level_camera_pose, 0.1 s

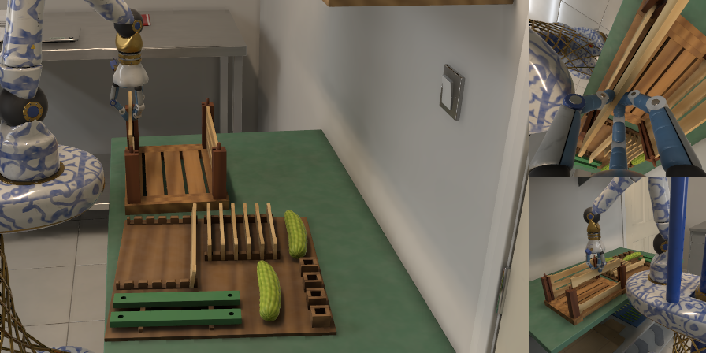R -336 757 1935, -2 100 1, 99 2 14, 3, tips 0 -13 145, 5 5 142, -5 5 142. Base. Camera 956, 1 43 90, 100 -2 0
R416689734498600501599502514003t500500500i500500500m500500500 B500500500

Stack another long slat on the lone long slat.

R416691734499600501599501514013t500521487i479485482m521485482
